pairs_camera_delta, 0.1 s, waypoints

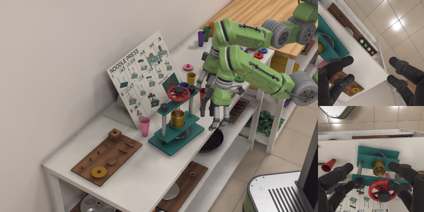R 190 -78 1602, -15 72 67, -53 52 -67, 59, tips 18 -38 147, 18 38 147, -18 38 147, -18 -38 147. L 187 50 1470, -18 80 57, 29 59 -75, 61, tips 18 38 147, 18 -38 147, -18 -38 147, -18 38 147. Base. Camera 1216, 1 -79 -62

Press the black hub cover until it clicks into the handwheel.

R: position x=+8 y=+7 z=+0 rotation rx=+0.2 ry=-6.9 rz=-5.4 grip=+1 thumb thumb_x=+0 thumb_y=+0 thumb_z=+0 index index_x=+0 index_y=+0 index_z=+0 middle middle_x=+0 middle_y=+0 middle_z=+0 ring ring_x=+0 ring_y=+0 ring_z=+0 | L: position x=+1 y=+0 z=+1 rotation rx=+0.2 ry=+0.4 rz=+0.1 thumb thumb_x=+0 thumb_y=+0 thumb_z=+0 index index_x=+0 index_y=+1 index_z=+0 middle middle_x=+0 middle_y=+1 middle_z=+0 ring ring_x=+0 ring_y=+0 ring_z=+0 | base forward=+0 left=+0 turn_left=+0.0
